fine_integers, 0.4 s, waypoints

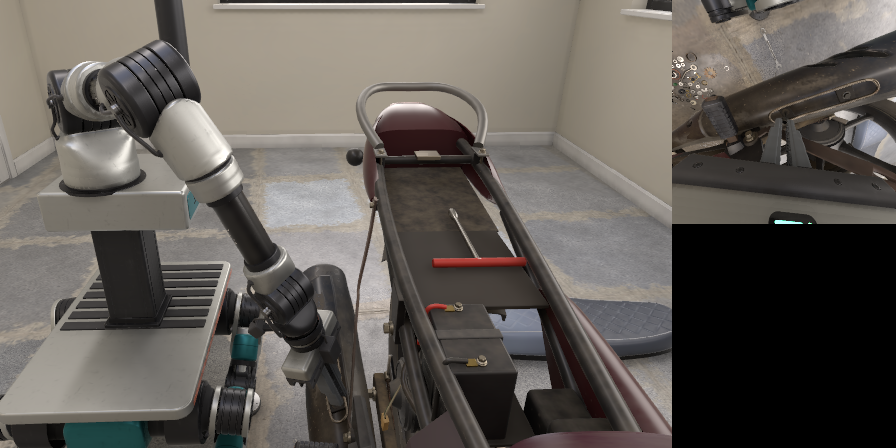R 255 447 445, -18 31 -93, -87 39 30, 9. Camera 988 416 1145, -90 3 -43, 4 100 0
25499,44656,44486,-16348,26065,5675,888

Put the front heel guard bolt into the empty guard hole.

25212,44848,43614,-16347,26066,5677,0
